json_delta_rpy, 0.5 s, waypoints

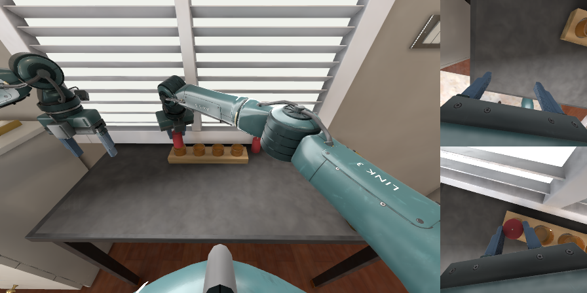R 592 167 125, 39 21 -90, 48 -88 0, 38. L 436 357 165, 1 -1 -100, -1 -100 1, 90. Base. Head 0 38. Camera 116 0 435, 79 0 -62, 0 -100 0

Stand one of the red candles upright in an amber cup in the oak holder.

{"right": {"position": {"x": -0.1, "y": -1.1, "z": -15.9}, "grip": 0.32}, "left": {"position": {"x": 0.3, "y": -0.2, "z": 0.0}}, "base": {"forward": 0.0, "left": -0.2, "turn_left": 0.0}, "head": {"pan": -0.2, "tilt": 0.1}}
